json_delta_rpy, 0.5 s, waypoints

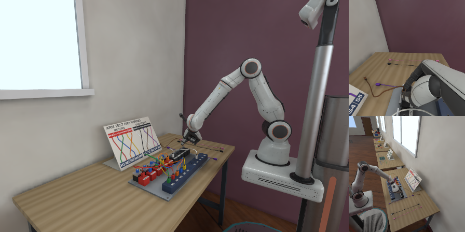R 627 -1 113, 59 -3 -80, -14 -99 -7, 0, tips 18 54 177, 24 81 179, 10 65 89, -15 61 79, -31 59 72. Base. Camera 69 1027 533, 52 -83 -19, -85 -53 2

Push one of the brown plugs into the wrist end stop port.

{"arm": {"position": {"x": -5.5, "y": 8.6, "z": -18.9}, "rotation": {"roll": -4.1, "pitch": 1.0, "yaw": -0.1}, "thumb": {"thumb_x": 5.0, "thumb_y": 13.5, "thumb_z": -4.0}, "index": {"index_x": 0.4, "index_y": -13.4, "index_z": -4.1}, "middle": {"middle_x": 0.0, "middle_y": 0.0, "middle_z": -1.0}, "ring": {"ring_x": 0.5, "ring_y": 0.6, "ring_z": 0.0}, "little": {"little_x": 1.2, "little_y": -0.9, "little_z": 0.7}}}
